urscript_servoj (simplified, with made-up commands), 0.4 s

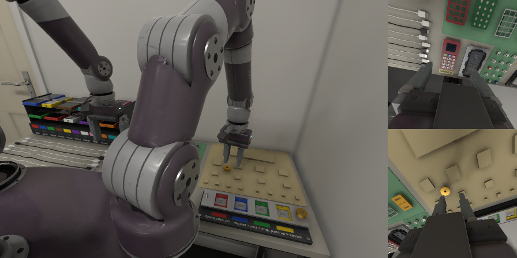R joints 18 27 21 101 0 30 -3, 422 -306 57, 0 0 -100, -26 -96 0, 34. L joints -20 6 15 125 0 34 20, 332 92 143, 0 0 -100, 0 -100 0, 94. Torso joints 657. Base. Camera -127 -286 438, 88 19 -44, 22 -98 1
right: servoj([0.3117, 0.4760, 0.3698, 1.7713, -0.0009, 0.5276, -0.0447])
right: rq_move(162)
left: servoj([-0.3413, 0.1090, 0.2567, 2.1780, -0.0008, 0.5987, 0.3417])
left: rq_move(0)
set_torso([0.657])
set_base([0.000, 0.000, 0.0000])

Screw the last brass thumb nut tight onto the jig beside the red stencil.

right: servoj([0.2647, 0.5220, 0.3764, 1.7316, 0.0095, 0.5078, -0.2386])
